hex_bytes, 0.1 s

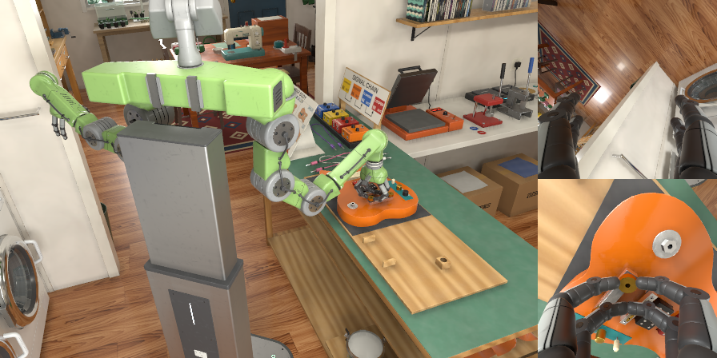R 348 882 1274, 8 99 11, -84 0 54, 18, tips 19 -16 131, 18 18 131, -18 6 131, -18 -6 131. L -859 661 1595, -6 84 54, -47 45 -76, 126, tips 18 74 147, 18 -74 147, -18 -74 147, -18 74 147. Base. Camera 966, -3 52 85, 100 5 0

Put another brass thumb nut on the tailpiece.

8117DB7FE8747FFA9EF8F800800800800800800800800800800800800800800800800800800000800800800800800800800800800800800800800800800
